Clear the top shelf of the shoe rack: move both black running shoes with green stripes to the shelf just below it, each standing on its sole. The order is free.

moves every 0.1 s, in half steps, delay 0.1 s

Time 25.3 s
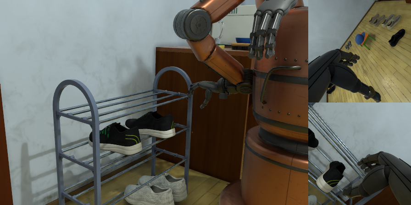C513 R537565527455583534435444551060t512503605i517576605m503576605r489576602e524494479 L546509386500600501562500579081t513510603i518411604m503411605r489410602e596397426

R500500500500500500500
hold
hold
hold
hold
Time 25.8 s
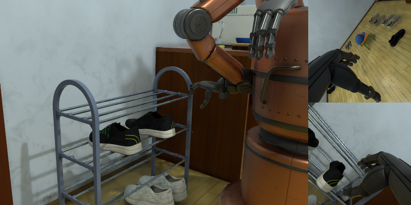C513 R537565527456583534435444551060t512503605i517576605m503576605r489576602e524493479 L546509386500600501562500579081t513510603i518411604m503411605r489410602e596397426

hold
hold
hold
hold
hold
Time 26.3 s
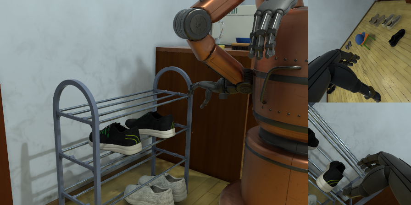C513 R537565527456583534435444551060t512503605i517576605m503576605r489576602e524493479 L546509386500600501562500579081t513510603i518411604m503411605r489410602e596397426

done
